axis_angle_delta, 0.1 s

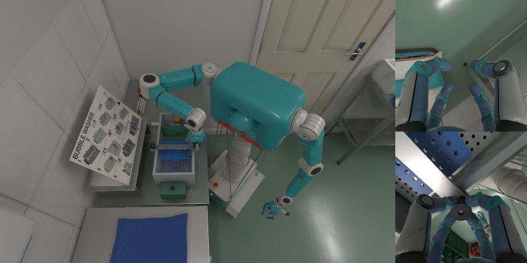R 328 -117 982, 1 -1 -100, -71 70 -1, 22, tips 0 -17 121, 17 0 122, 0 18 121, -18 0 121. L 175 372 413, 45 -15 -88, 57 80 16, 40, tips 0 27 123, 26 0 123, 0 -26 123, -26 0 123. Base. Camera 754 269 1883, -44 -39 -81, -65 76 -1

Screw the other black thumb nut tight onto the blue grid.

right position: 0.0 0.1 0.1; rotation: 0.01 -0.01 -1.00 28.5; gripper: 0.8; thumb: 0.0 2.7 -1.9; index: -3.8 0.0 -3.3; middle: 0.0 -3.9 -3.3; ring: 3.9 0.0 -3.2
left position: 0.0 0.0 0.0; rotation: -0.90 -0.43 0.05 0.1; gripper: 3.9; thumb: 0.0 0.0 -0.1; index: 0.0 0.0 0.0; middle: 0.0 0.0 0.0; ring: 0.0 0.0 0.0
base: 0.0 0.0 0.0
